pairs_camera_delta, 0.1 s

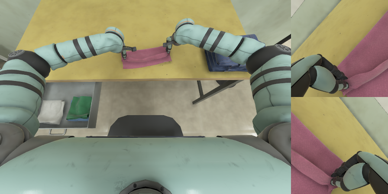R 140 -287 606, 1 40 92, -14 -91 40, 0, tips 13 32 105, 18 41 105, 4 38 105. L -126 -247 594, 2 40 92, 14 91 -40, 0, tips 13 -31 105, 18 -41 105, 3 -38 105. Base. Head 0 63. Camera 1321, 0 -32 -95

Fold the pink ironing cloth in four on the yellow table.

R: position x=-2 y=-13 z=-10 rotation rx=+0.4 ry=+0.0 rz=+0.0 thumb thumb_x=+5 thumb_y=+34 thumb_z=-19 index index_x=-4 index_y=-23 index_z=-14 middle middle_x=+1 middle_y=-11 middle_z=-7 | L: position x=-1 y=-12 z=-10 rotation rx=+0.9 ry=-0.5 rz=+0.2 grip=+1 thumb thumb_x=+5 thumb_y=-37 thumb_z=-21 index index_x=-4 index_y=+24 index_z=-14 middle middle_x=+2 middle_y=+11 middle_z=-7 | base forward=+0 left=+0 turn_left=+0.0 | head pan=+0.0 tilt=-0.1
